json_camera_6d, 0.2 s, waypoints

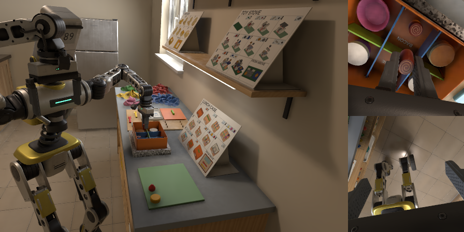R -327 -31 675, -7 93 37, -57 27 -78, 110. L -167 55 1378, -7 93 37, -54 -35 77, 21. Base. Camera 697, 7 -93 -37
{"right": {"position": [-0.327, -0.031, 0.675], "rotation": [0.818, 0.266, -0.510, -0.570, 0.268, -0.776], "gripper": 0.110}, "left": {"position": [-0.167, 0.055, 1.378], "rotation": [-0.837, 0.144, -0.528, -0.543, -0.346, 0.766], "gripper": 0.021}, "base": [0.000, 0.000, 0.000]}

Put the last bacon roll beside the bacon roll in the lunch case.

{"right": {"position": [-0.326, -0.031, 0.675], "rotation": [0.818, 0.266, -0.510, -0.570, 0.268, -0.776], "gripper": 0.110}, "left": {"position": [-0.169, 0.081, 1.388], "rotation": [-0.837, 0.146, -0.527, -0.542, -0.344, 0.767], "gripper": 0.019}, "base": [0.000, 0.000, 0.000]}
